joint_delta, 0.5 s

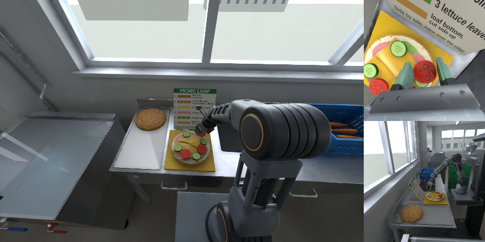R joints -5 13 122 29 28 -60, 489 79 97, 32 25 -91, 66 -75 2, 51. Torso joints 519. Base. Camera 21 170 648, 70 3 -72, 4 -100 0

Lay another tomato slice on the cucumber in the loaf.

R449530520547452462499 B500500500
